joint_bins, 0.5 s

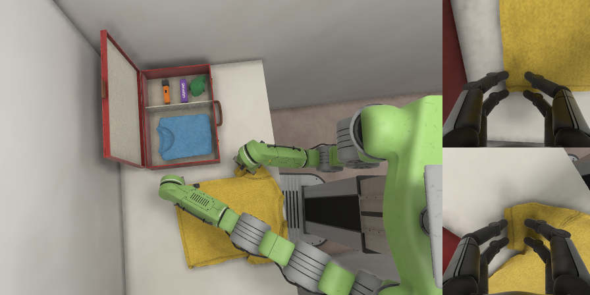R joints 1 -26 28 111 120 148 -23, 343 -204 35, 0 0 -100, -79 62 0, 26, tips 19 -21 146, 18 21 147, -18 21 147, -18 -21 147. L joints -27 66 -7 18 153 89 102, 627 -82 36, 4 0 -100, -18 98 0, 25, tips 18 21 147, 18 -20 147, -18 -21 146, -18 21 146. Torso joints 751. Base. Camera 444 -34 1257, 1 -19 -98, -100 -1 -1

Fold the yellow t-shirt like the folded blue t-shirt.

128 130 124 128 133 122 132 52 128 128 128 128 128 128 128 128 128 128 128 128 128 136 114 129 131 123 129 50 128 128 128 128 128 128 128 128 128 128 128 128 128 128 128 128
